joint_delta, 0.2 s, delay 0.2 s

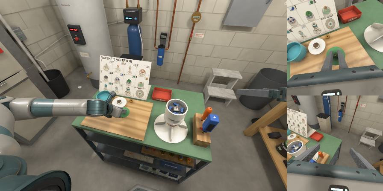R joints 29 50 3 125 -112 88 15, 611 -362 346, 69 35 -63, 37 -92 -11, 128. L joints 52 63 -81 132 -154 63 65, 546 262 93, 60 -16 -78, -27 -96 0, 20. Torso joints 814. Base. Camera 132 20 701, 68 17 -71, 24 -97 0

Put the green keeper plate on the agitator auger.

R500500500500501500500500 L643405522547681603423480 B500500500
